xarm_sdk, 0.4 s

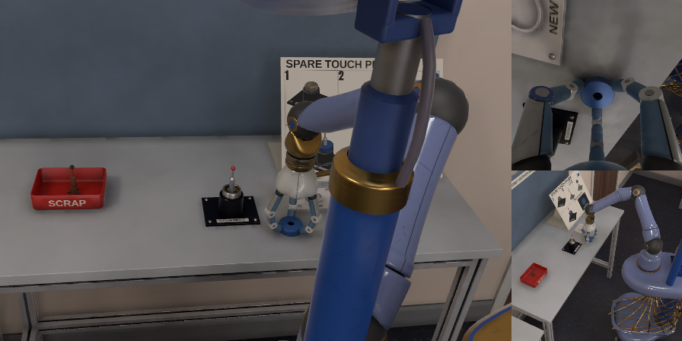R 466 -229 18, 0 0 -100, -80 60 0, 45, tips 0 -29 146, 27 16 146, -27 16 146. Camera -299 423 792, 68 -49 -54, -54 -84 8
arm.set_servo_cartesian([465.6, -229.1, 18.0, 179.8, 0.1, -126.8])
arm.set_gripper_position(268)
arm.move_thumb(0.0, -29.1, 145.7)
arm.move_index(26.5, 15.9, 145.5)
arm.move_middle(-26.9, 16.1, 145.8)

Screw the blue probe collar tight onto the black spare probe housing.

arm.set_servo_cartesian([465.8, -229.5, 70.3, 179.8, 0.1, -126.8])
arm.set_gripper_position(181)
arm.move_thumb(0.0, 0.0, 131.7)
arm.move_index(-8.5, -5.1, 123.5)
arm.move_middle(8.1, -4.9, 123.8)
